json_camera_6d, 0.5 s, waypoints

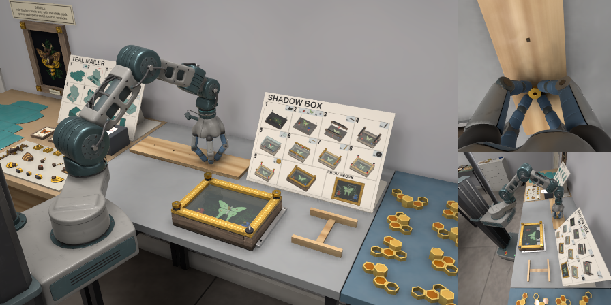R -66 14 1662, 4 87 48, 100 -8 6, 23, tips 0 -20 158, 21 0 158, 0 21 158, -20 0 158. Base. Camera 846, -4 -87 -48
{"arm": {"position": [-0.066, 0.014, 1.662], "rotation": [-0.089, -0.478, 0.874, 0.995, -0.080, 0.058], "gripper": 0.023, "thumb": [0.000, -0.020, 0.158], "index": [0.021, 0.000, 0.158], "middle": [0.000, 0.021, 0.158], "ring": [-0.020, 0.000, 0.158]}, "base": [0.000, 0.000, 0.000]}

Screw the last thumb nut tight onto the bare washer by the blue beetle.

{"arm": {"position": [-0.067, -0.008, 1.647], "rotation": [-0.098, -0.477, 0.873, 0.994, -0.083, 0.066], "gripper": 0.003, "thumb": [0.000, -0.004, 0.149], "index": [-0.003, 0.000, 0.144], "middle": [0.000, -0.002, 0.145], "ring": [0.004, 0.000, 0.144]}, "base": [0.000, 0.000, 0.000]}
